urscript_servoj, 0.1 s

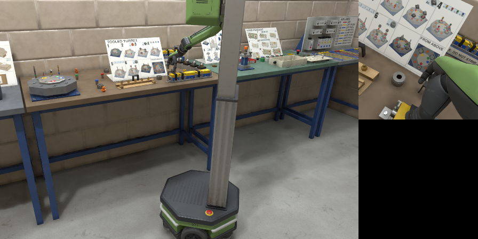R joints -40 53 106 -39 94, 312 -440 950, 16 13 -98, 70 -71 1, 42, tips 15 7 124, 15 86 125, 6 44 74, -10 40 66. Torso joints 928. Base. Camera -142 1561 1472, 17 -90 -41, -98 -20 3
servoj([-0.6930, 0.9213, 1.8429, -0.6857, 1.6322])
rq_move(142)
set_thumb([0.015, 0.007, 0.124])
set_index([0.015, 0.086, 0.125])
set_middle([0.006, 0.044, 0.074])
set_ring([-0.010, 0.040, 0.066])
set_torso([0.928])
set_base([0.000, 0.000, 0.0000])

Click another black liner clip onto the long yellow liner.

servoj([-0.6776, 0.9125, 1.8424, -0.7112, 1.6391])
